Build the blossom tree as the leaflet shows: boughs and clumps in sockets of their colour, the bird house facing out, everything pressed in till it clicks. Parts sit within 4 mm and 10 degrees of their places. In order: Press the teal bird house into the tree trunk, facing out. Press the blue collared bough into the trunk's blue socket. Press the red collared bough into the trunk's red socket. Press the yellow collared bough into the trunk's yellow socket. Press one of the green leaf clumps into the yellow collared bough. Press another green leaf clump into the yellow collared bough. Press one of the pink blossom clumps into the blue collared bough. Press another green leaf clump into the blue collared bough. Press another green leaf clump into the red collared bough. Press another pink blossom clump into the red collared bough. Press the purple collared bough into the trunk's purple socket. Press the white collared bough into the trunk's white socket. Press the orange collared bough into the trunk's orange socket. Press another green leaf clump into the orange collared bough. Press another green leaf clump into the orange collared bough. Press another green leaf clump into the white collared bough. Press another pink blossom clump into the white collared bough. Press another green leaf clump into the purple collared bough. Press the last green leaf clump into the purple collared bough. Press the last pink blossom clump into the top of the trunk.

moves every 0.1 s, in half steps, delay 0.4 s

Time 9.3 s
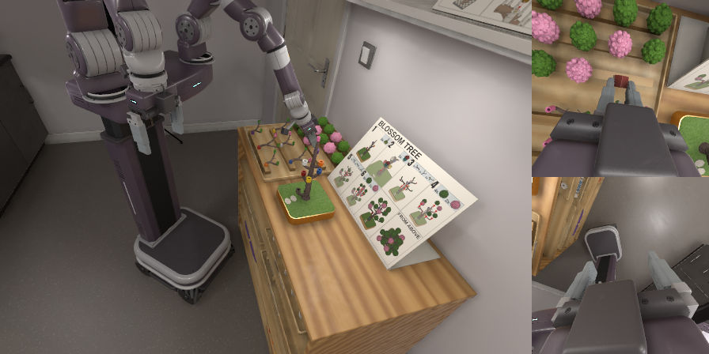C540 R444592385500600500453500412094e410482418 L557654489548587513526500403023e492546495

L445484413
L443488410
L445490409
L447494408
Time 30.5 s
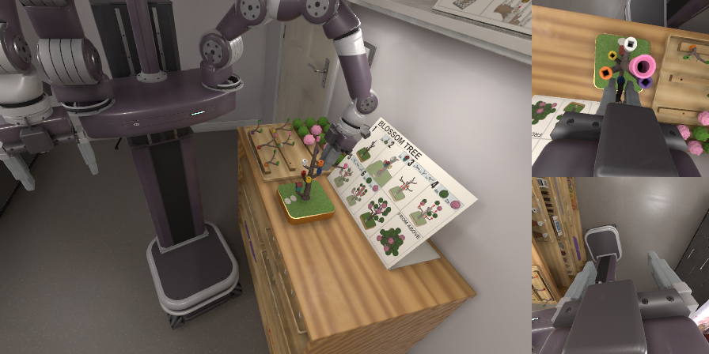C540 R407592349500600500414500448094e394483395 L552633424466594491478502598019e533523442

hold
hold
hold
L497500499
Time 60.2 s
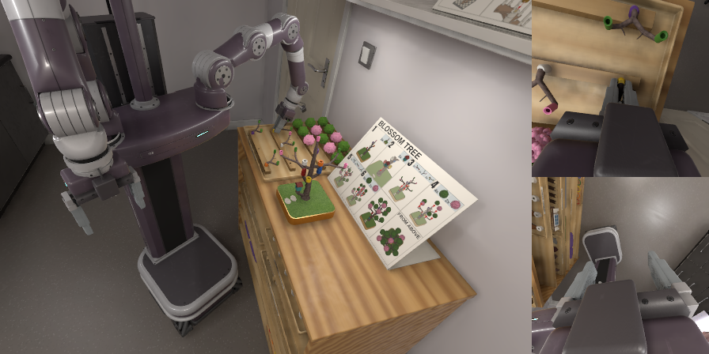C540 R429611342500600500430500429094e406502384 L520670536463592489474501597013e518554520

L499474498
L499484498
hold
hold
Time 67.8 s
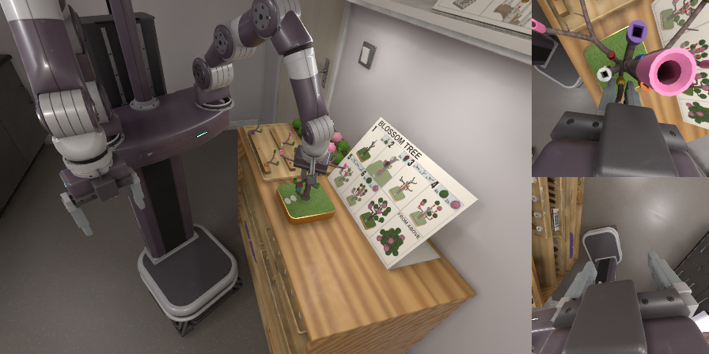C540 R429611342500600500430500429094e405502384 L541638414509594533595502469020e506528425

hold
L499498503500500500481
hold
hold
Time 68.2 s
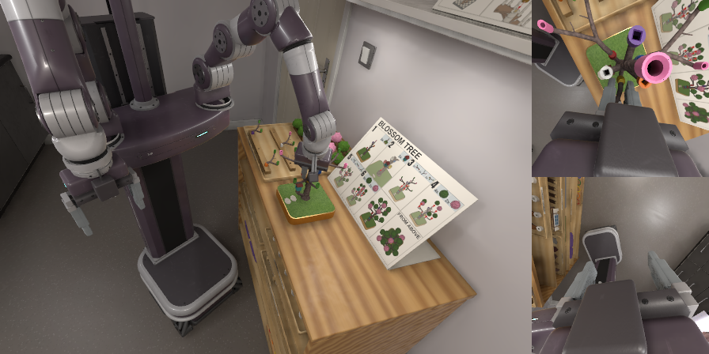C540 R429611342500600500430500429094e405502384 L541636414508594534595502470020e505527425

hold
L498502501
L498510501
L498516501
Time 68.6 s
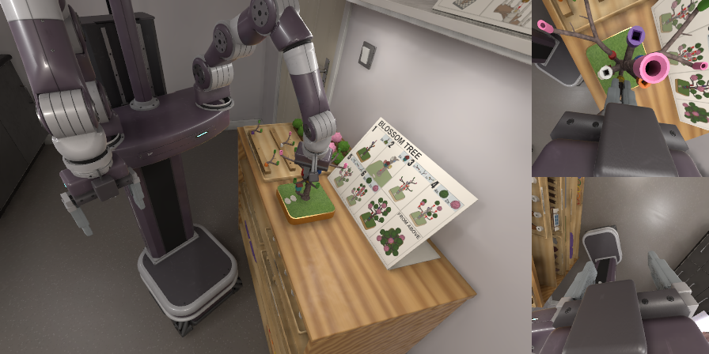C540 R429611342500600500430500429094e405502384 L541636414508594534595502470008e505527425

L498522501
L499524503
hold
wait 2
L499508503
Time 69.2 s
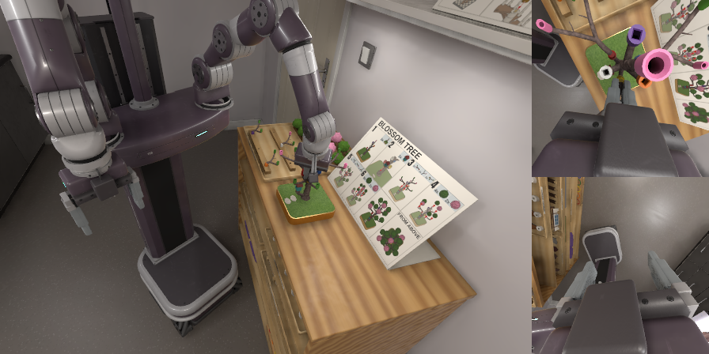C540 R429611342500600500430500429094e406502384 L541636414509594534595501470008e506528424

L498496501
L498494501
hold
hold
L498492501
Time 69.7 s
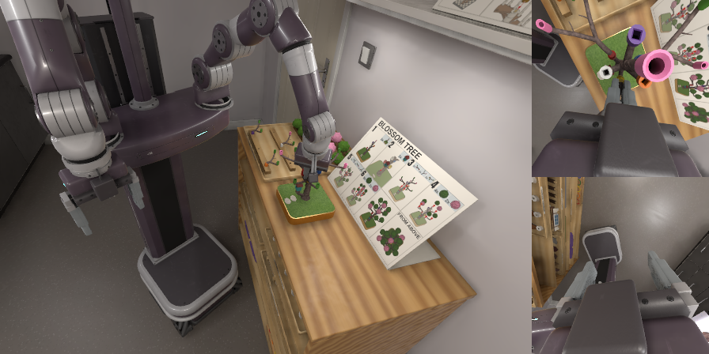C540 R429611342500600500430500429094e405503384 L541636414509594534595502470008e505527425

L498492501500500500514
hold
hold
hold
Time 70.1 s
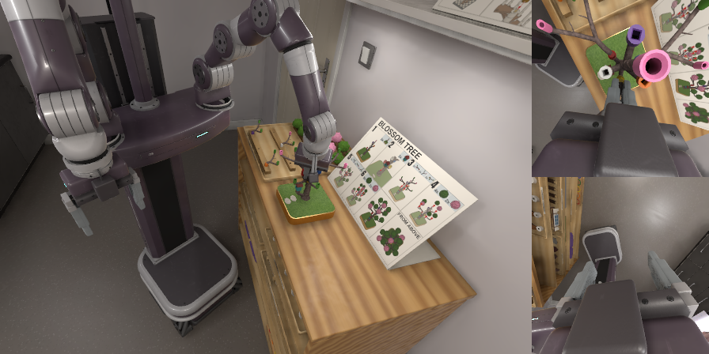C540 R429611342500600500430500429094e405502384 L541636414508594534595502470008e505527425

L498498501
L497482495
L490464494
L465446506497500499500
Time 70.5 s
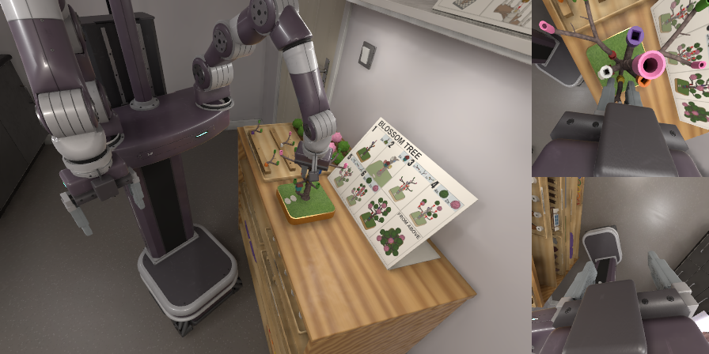C540 R429611342500600500430500429094e405502384 L541635414509594534595502470022e505527425

L442438523495500498500
L441450553493500499500
L455468582493500499500
L476486598493498499500
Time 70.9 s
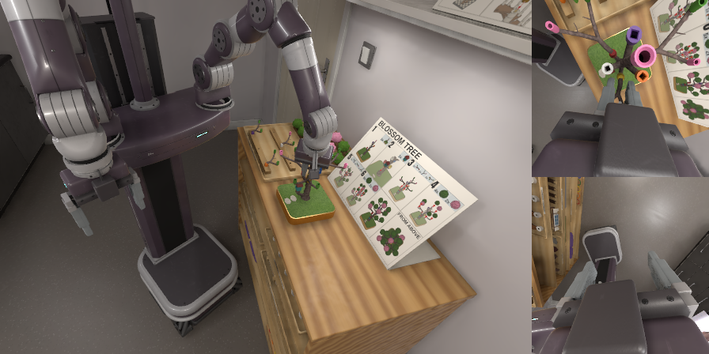C540 R429611342500600500430500429094e405502384 L539630413509594534595502470022e501521428

L494498603495496498508
L504508605495496498500
L508514605495496498508
L515518604492498497500
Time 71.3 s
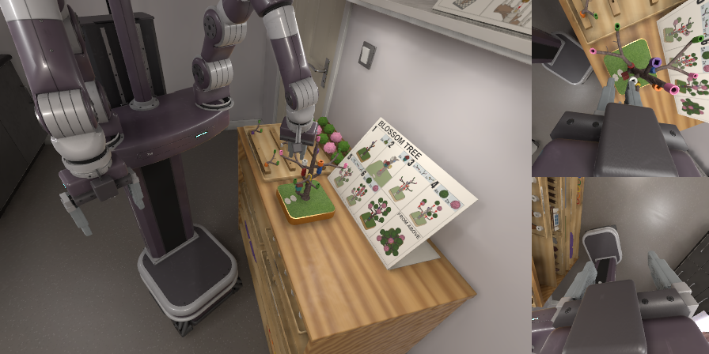C540 R429611342500600500430500429094e405502384 L529620426511595528595498470022e492509441

L518520602492500497509
L519524604496502500500
L522526600496504500508
L522528600495506503500
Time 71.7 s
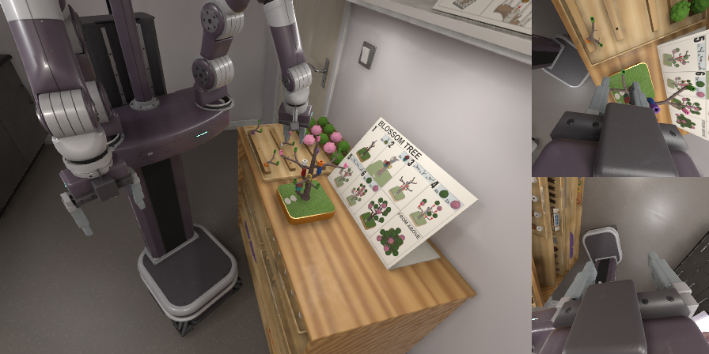C540 R429611342500600500430500429094e406502384 L530623448511597522596495472039e493506454

L524530600495510503509
L525532597495512503500
L523532598495514504500
L523532598496516506500
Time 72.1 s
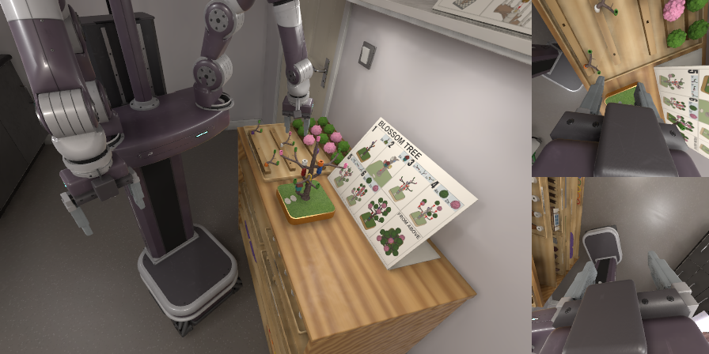C540 R429611342500600500430500429094e406502384 L535629470511598515595494471056e501509466

L522536596496518506500
L522538596496518506500
L520540597496518506500
L518544593496516506500
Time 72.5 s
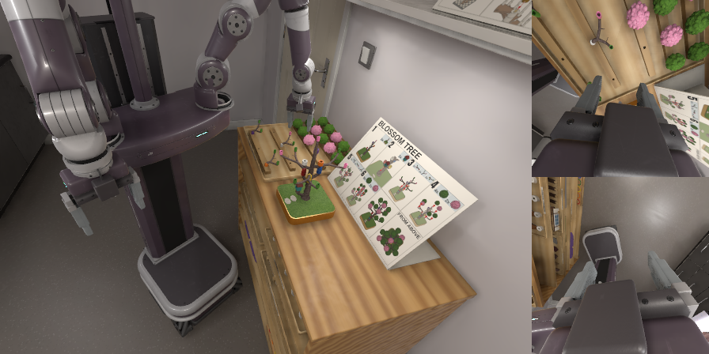C540 R429611342500600500430500429094e406502384 L541637491508599509592496462065e511516482

L518546591497514504500
L519546584497512504500
L519544575497510504500
L516534557498506501500
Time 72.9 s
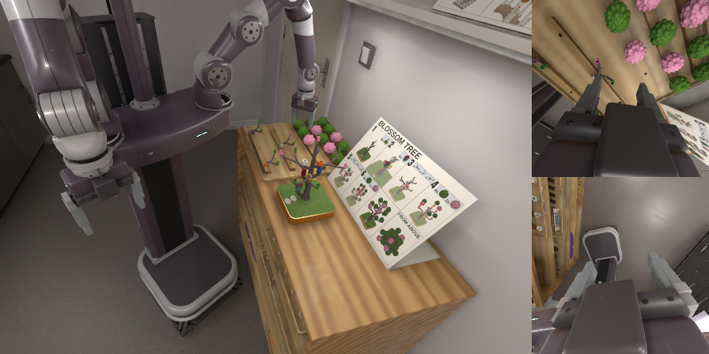C540 R429611342500600500430500429094e406502384 L546646512503600504586499449065e517527498

L515520535500504500500
L509510518
hold
hold
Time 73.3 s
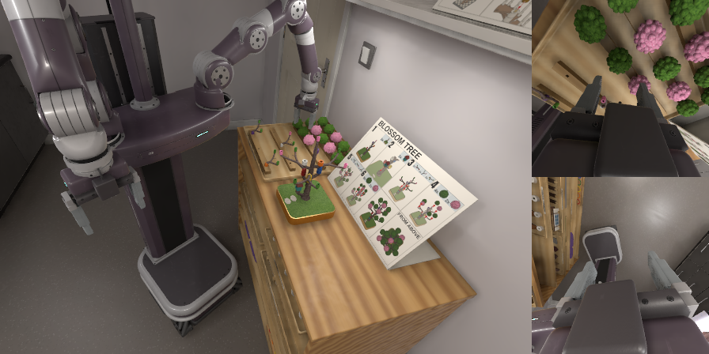C540 R429611342500600500430500429094e405502384 L551656529500600500582500442065e520540509

hold
hold
L499498498
hold
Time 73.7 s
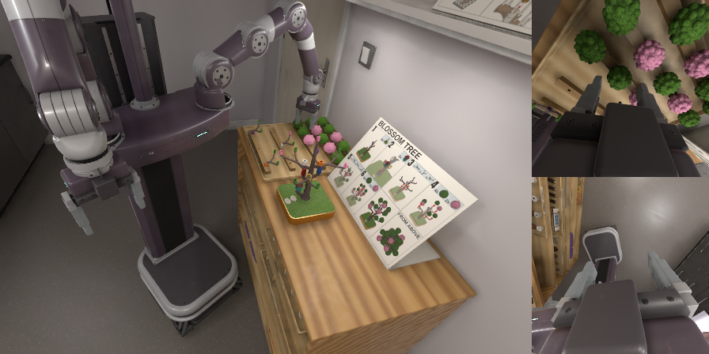C540 R429611342500600500430500429094e406502384 L553658532500600500581500441065e521542510

L496498497
hold
hold
hold
L497514499
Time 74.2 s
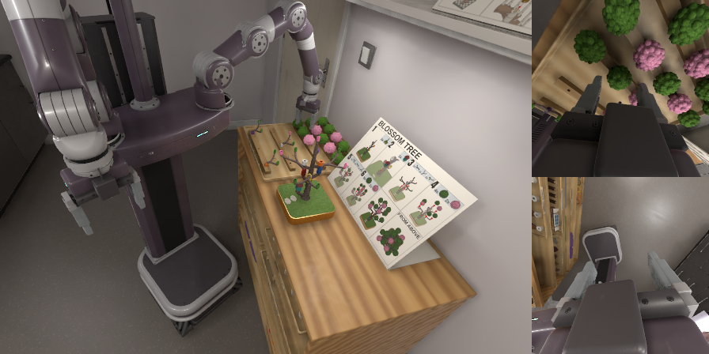C540 R429611342500600500430500429094e406502384 L553658532500600500581500441065e521542510

L495530498
L495538498
L497536499
R497500499 L498526501
L498518501500500500500
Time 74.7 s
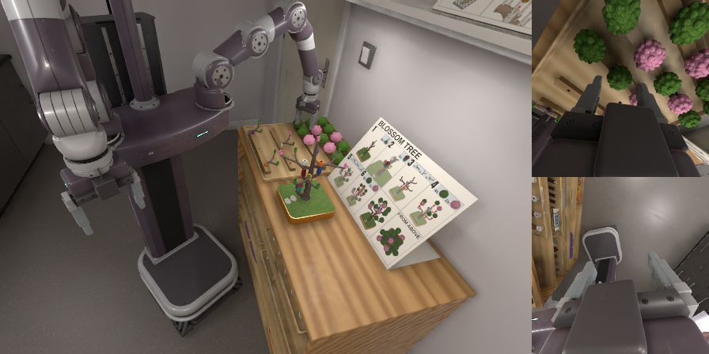C540 R429611342500600500430500429094e406502384 L552661532500600500581500441065e522545511

L497508499
hold
hold
L499498498500500500460
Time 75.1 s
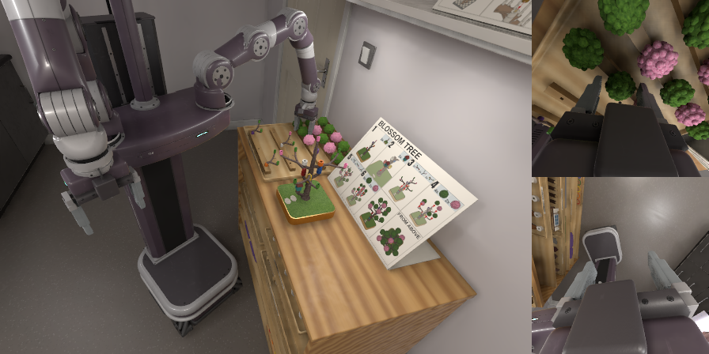C540 R429611342500600500430500429094e406502384 L552668532499600500581500441065e523549512

L499498498500500500460
L499498498500500500460
L497498499500500500490
L498498501500500500490
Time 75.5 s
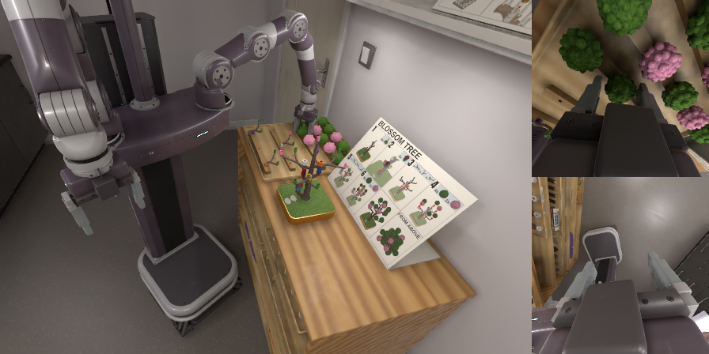C540 R429611342500600500430500429094e406502384 L552669532499600500581500441056e524550512

L498498501500500500490
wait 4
L497476499
L497452493
L491436469
L486428440500504500500
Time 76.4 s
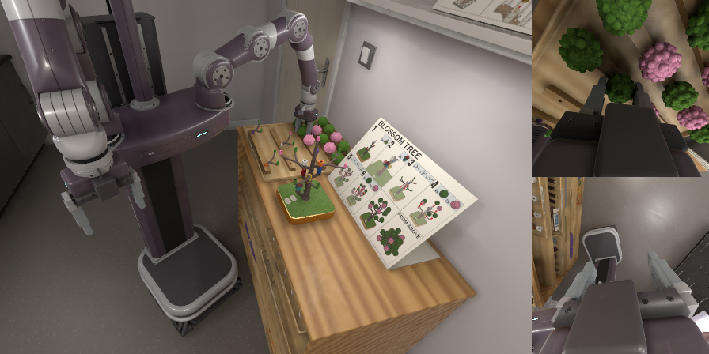C540 R429611342500600500430500429094e406502384 L552669532499600499581500441049e524551512

L484432421500510500500
L482438413498512501500
L481446409498514501500
L480450408498516501500
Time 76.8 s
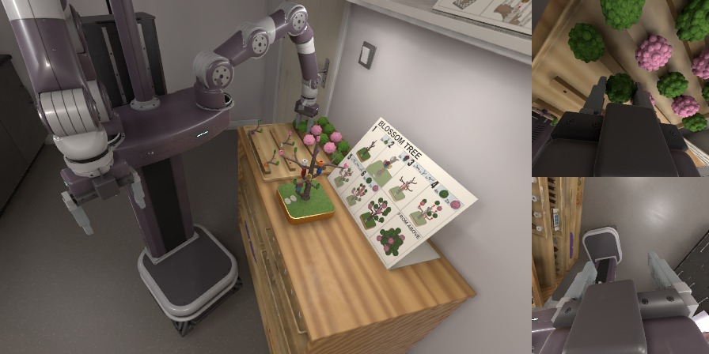C540 R429611343500600500430500429094e406502384 L551658527500600500581500441049e521538506

L479452406496518502500
L478454404496518502500
L478456404498518501500
L475460403498518501500
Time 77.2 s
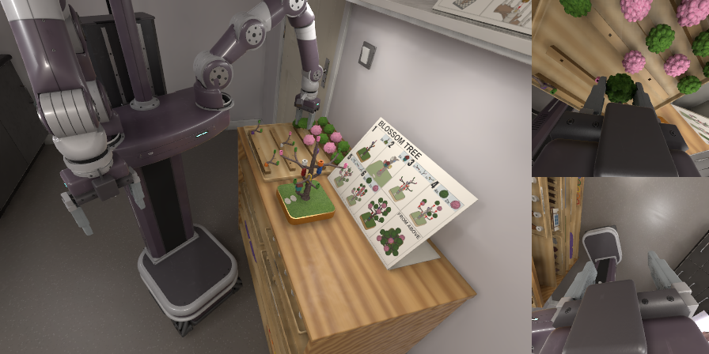C540 R429611342500600500430500429094e406502384 L547645508500600501575500434049e516524493

L474462401498520501500
L476464400498520501500
L476466400496520502500
L475468399496520502500
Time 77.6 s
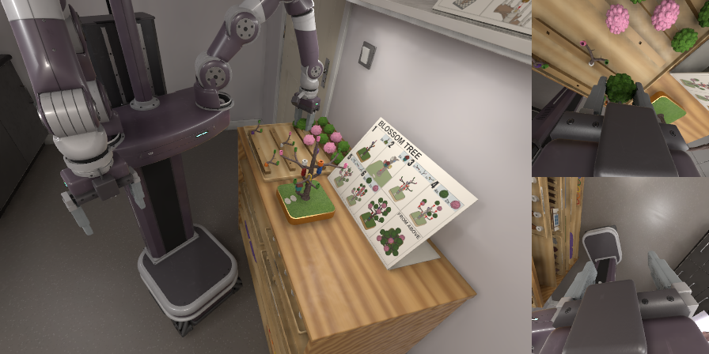C540 R429611342500600500430500429094e406502384 L543636490500600501566500425049e512516482

L475470399496520502500
L477470398496520502500
L478470400496520502500
L480470399498520501500
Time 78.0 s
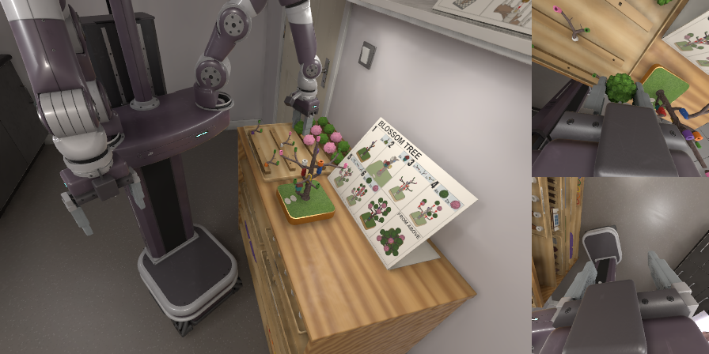C540 R429611342500600500430500429094e406502384 L537628466500600501553501415049e502508466

L483470400498520501500
L483470397496520500500
L487472395496520500500
L491474398496518502500
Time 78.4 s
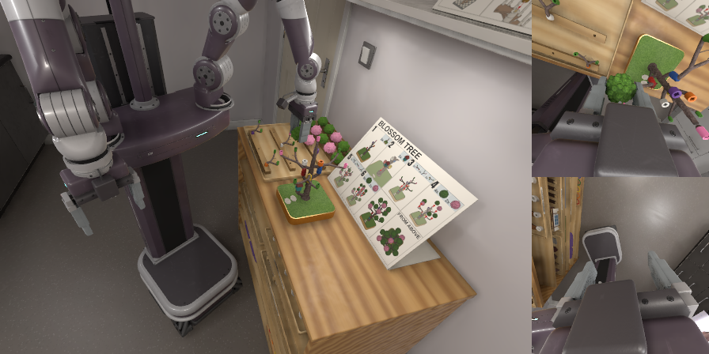C540 R429611342500600500430500429094e406502384 L532621444500600501540501408049e495506456

L495478402498516501500
L498484410498514501500
L500492431498510501500
L500498453
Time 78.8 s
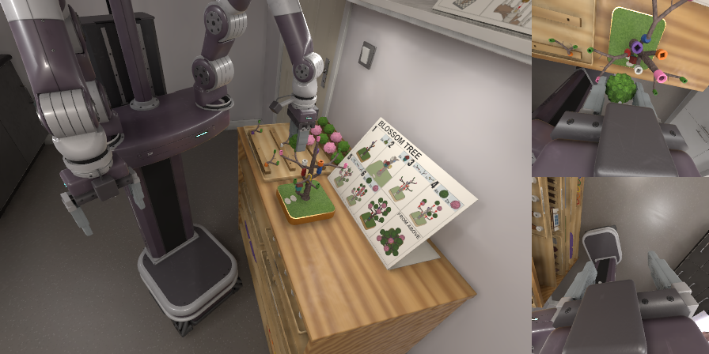C540 R429611342500600500430500429094e406502384 L529615422500600501526500403049e491506447

L500500478497502499500
hold
hold
hold
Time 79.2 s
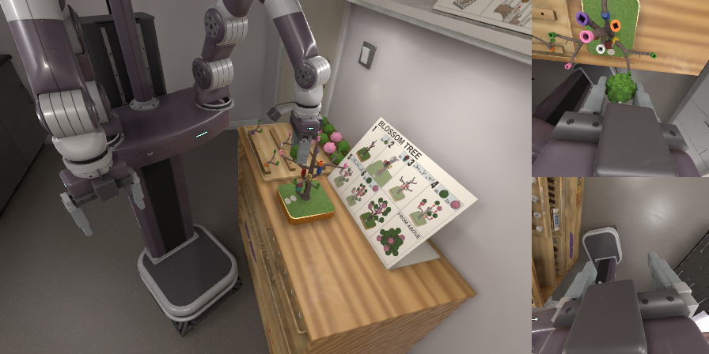C540 R429611342500600500430500429094e406502384 L529613405500600501517501401049e492509440

hold
hold
L499498503
L500498504
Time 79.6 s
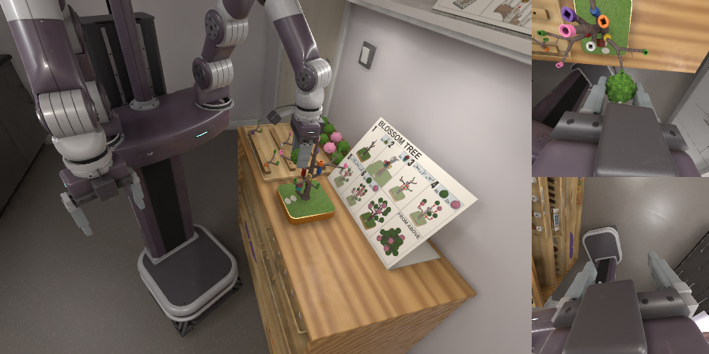C540 R429611342500600500430500429094e405502384 L529613403500600500517500401049e492509439

hold
hold
hold
hold
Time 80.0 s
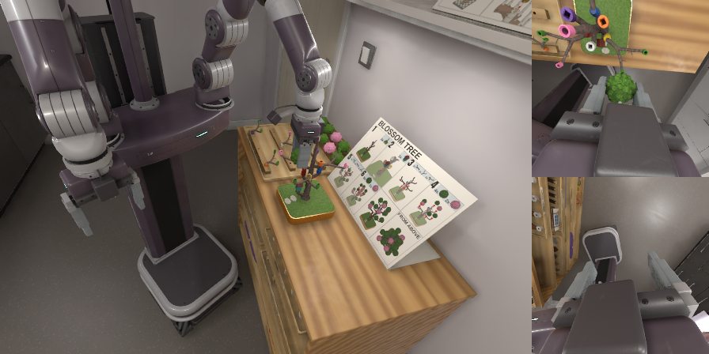C540 R429611342500600500430500429094e405502384 L529613403500600500517500401049e492509440

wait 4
L496516495499500503500
L493534490500502504500
L494540492
L496538495
L496532500500500500500
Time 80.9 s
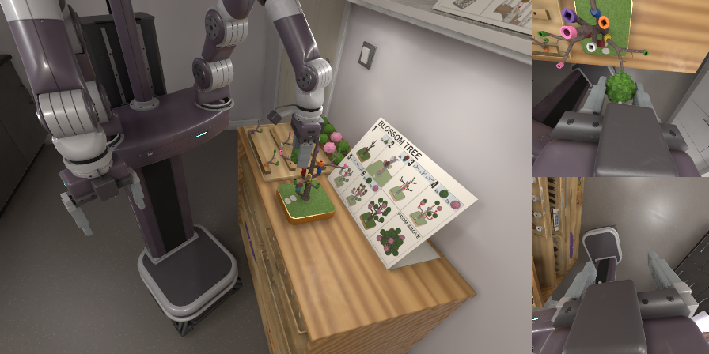C540 R429611342500600500430500429094e405502384 L529613403500600500517500401049e493510439

L496524502
L499520503
L499520503
L498520501
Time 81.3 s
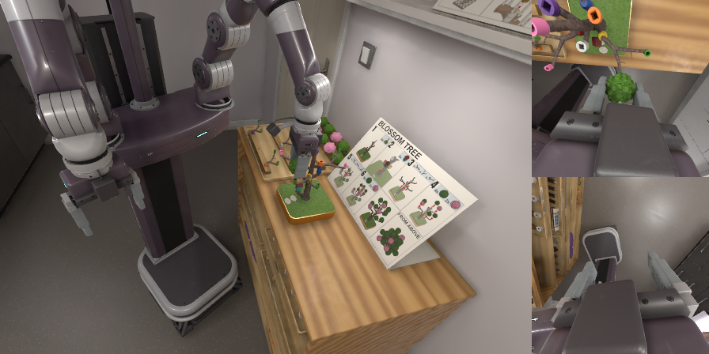C540 R429611342500600500430500429094e405502384 L528622401498600500516501401049e496514434

L498520501
L499522503
L499522503499500503500
hold
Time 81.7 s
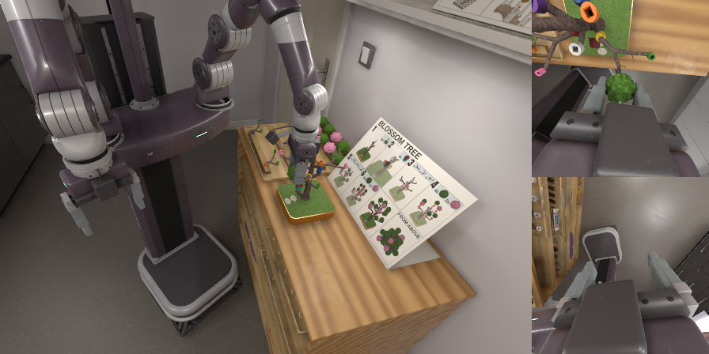C540 R429611342500600500430500429094e406502384 L528627401498600500516501401049e498515433

hold
L498508501
L498496501
L498492501
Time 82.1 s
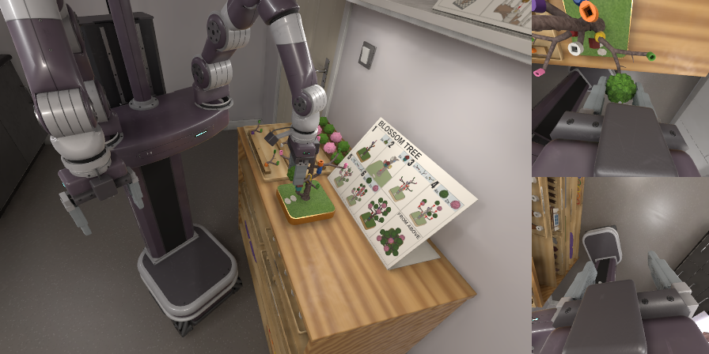C540 R429611342500600500430500429094e406502384 L528627401499600501516501401049e498516432

hold
hold
hold
L496494500498500501515
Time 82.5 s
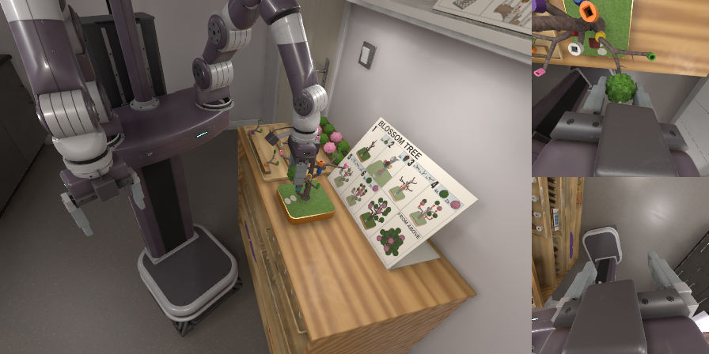C540 R429611342500600500430500429094e405503384 L528627401498600501516501401049e497515433

hold
hold
hold
L501496502
L501480502
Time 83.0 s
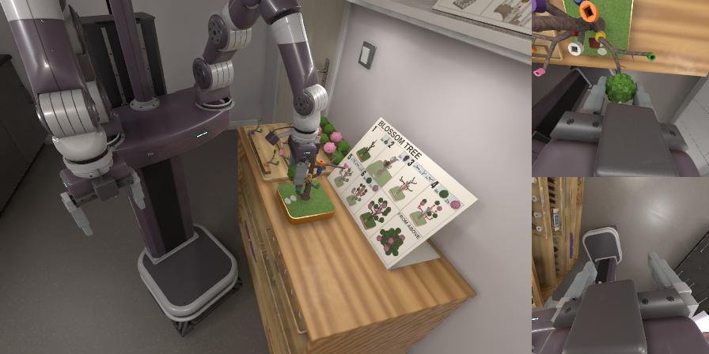C540 R429611342500600500430500429094e405502384 L528626401498600500516500401064e497515433

L501460506
L506434522501504497500
L517416540500508496500
L525420561500510496500
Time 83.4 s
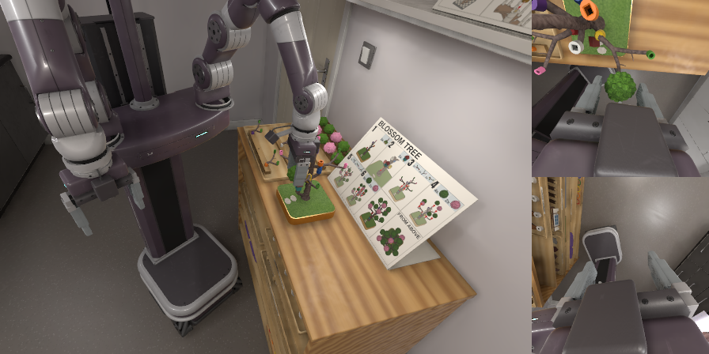C540 R429611342500600500430500429094e405502384 L528625401497600500516500401064e497514434

L533432577501510493500
L536446589503510492500
L536460593503510492500
L541478598502512490500
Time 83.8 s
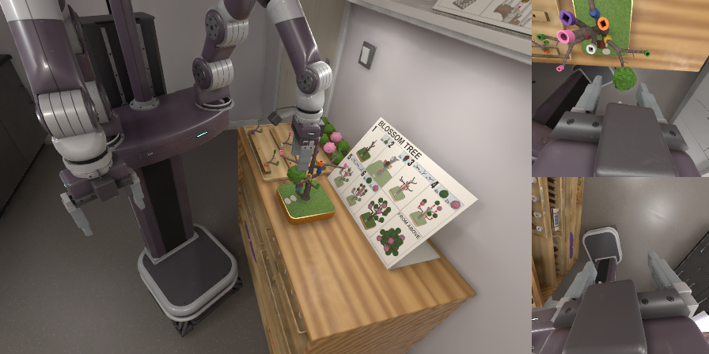C540 R429611342500600500430500429094e405502384 L531610407500600499512499401064e490506445

L543494602502512490500
L544512601502512490500
L546528595502514490500
L547544588503514492500
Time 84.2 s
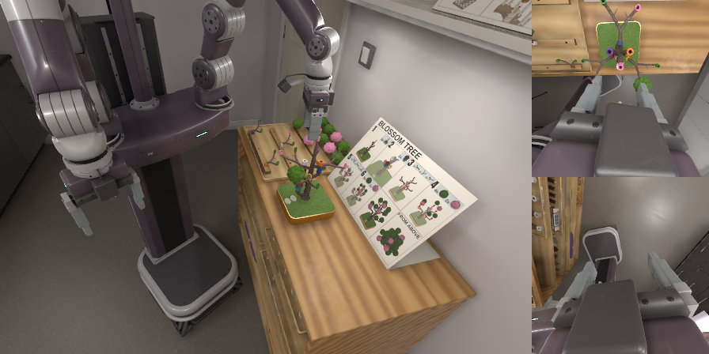C540 R429611342500600500430500429094e406502384 L539600426506600498504498400064e486502456

L546554582503512492500
L548562577503512492500
L546568571504512494500
L547574566504514494500
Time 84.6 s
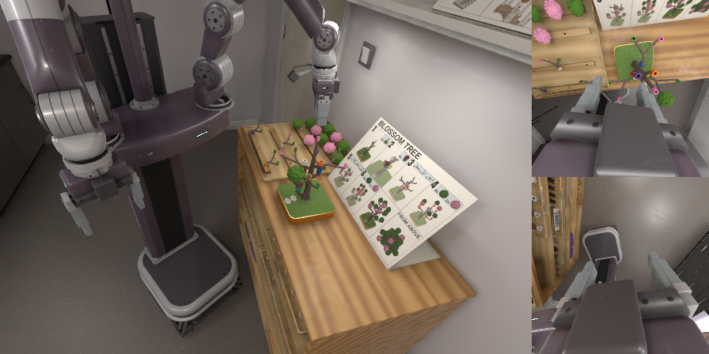C540 R429611342500600500430500429094e405502384 L550604446512599497493497400064e492503462

L547578560502514495500
L546580553502512495500
L547584551502512495500
L547584546502512495500
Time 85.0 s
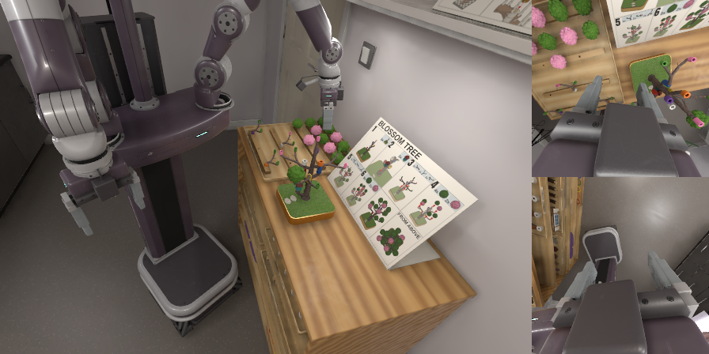C540 R429611342500600500430500429094e405502384 L561618462515599496483498401064e507511468

L545584543500512496500
L544582536500510496500
L541576529500508496500
L531560518500506496500
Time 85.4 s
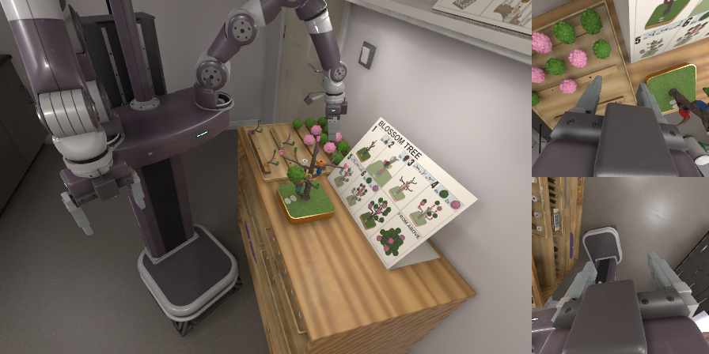C540 R429611342500600500430500429094e405502384 L572637473517598494473499404064e522526474

L520538508500504496500
L508518503501502497500
hold
hold
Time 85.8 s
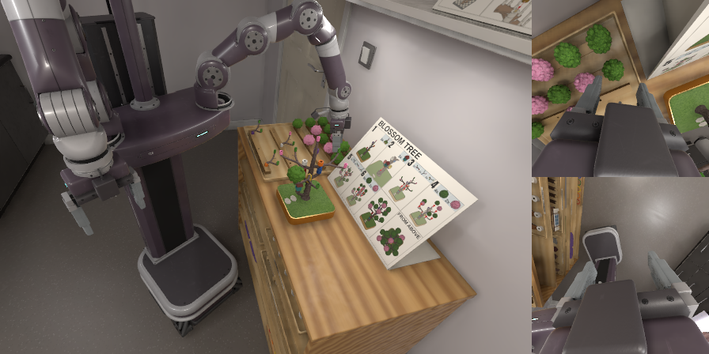C540 R429611342500600500430500429094e405502384 L581652480517598492467499406064e530538479

hold
hold
hold
L496498500
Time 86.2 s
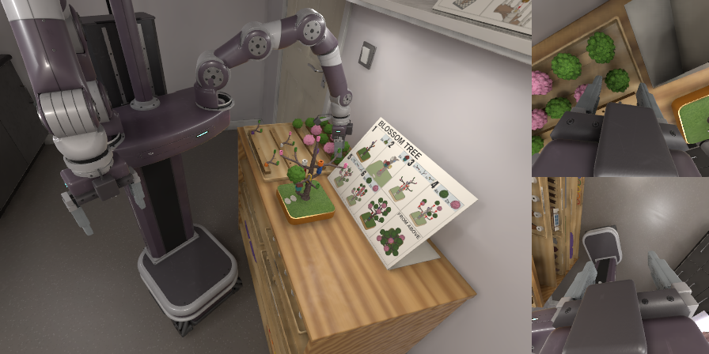C540 R429611342500600500430500429094e405502384 L583658481518598492465499406064e533544480

hold
hold
hold
L499514503502500499500
L499530507
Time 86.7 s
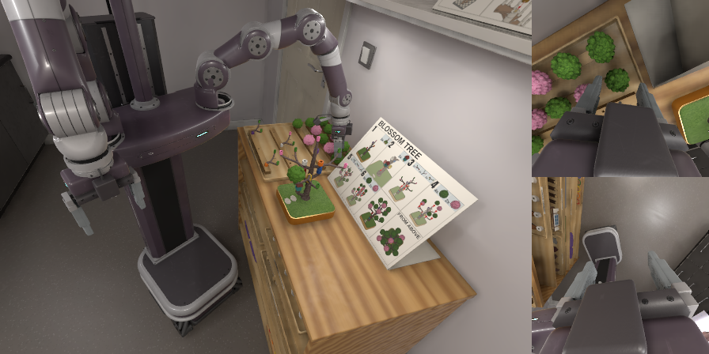C540 R429611342500600500430500429094e406502384 L583658481519598492465499406064e533544480

L500536504
L499536503
L498528501
L497516499501502497500
L496508500
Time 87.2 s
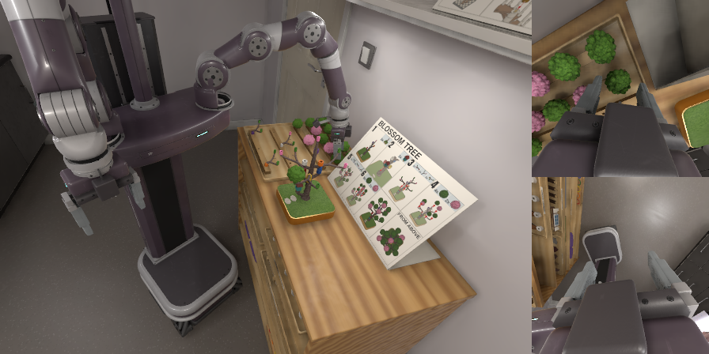C540 R429611342500600500430500429094e406502384 L583663482519598493465500406064e535548480

hold
hold
L497496499500498500460
L497496499500500500460
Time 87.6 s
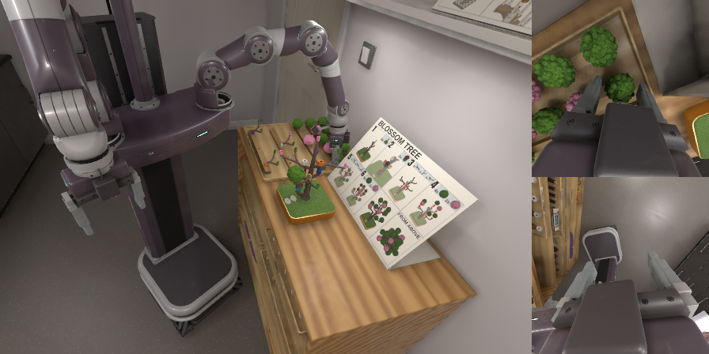C540 R429611342500600500430500429094e406502384 L584668482519598493464500407064e536552480

L497496499500500500460
L497496499500500500490
L497498499500500500490
L497498499500500500490
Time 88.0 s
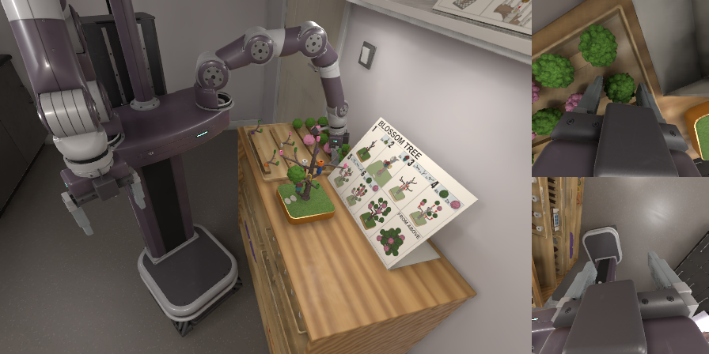C540 R429611342500600500430500429094e406502384 L583669482519598493464501407050e536552480

hold
hold
hold
hold
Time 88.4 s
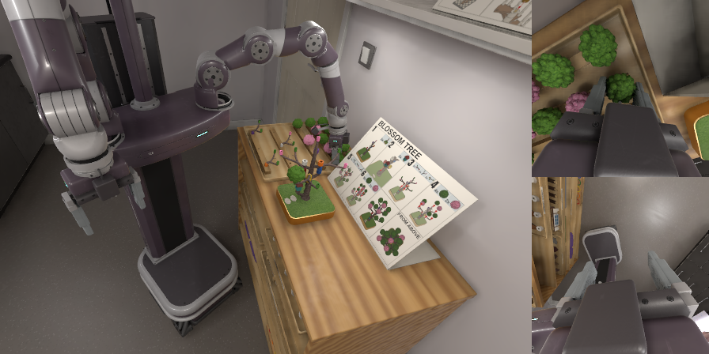C540 R429611342500600500430500429094e406502384 L583669482519598493464501407049e536552480

L497474499
L495450498
L481426493
L464408486
L455406475498500501500
